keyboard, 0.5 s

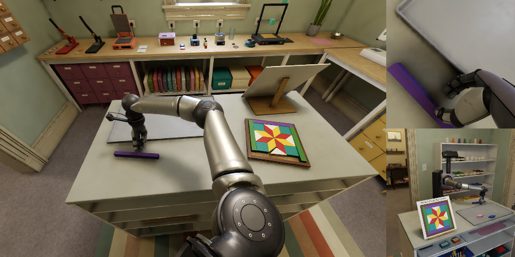R -240 529 379, -4 69 -73, 4 73 69, 24, tips 12 21 104, 20 58 105, 5 58 105, -8 35 49. Base. Head -50 47. Camera 556, 0 73 68, 100 0 0

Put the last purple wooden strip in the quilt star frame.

> r22 s8 i29 l2 z9 thumb 0 -2 0 index 0 2 0 middle 0 -2 -1 ring 0 -1 4
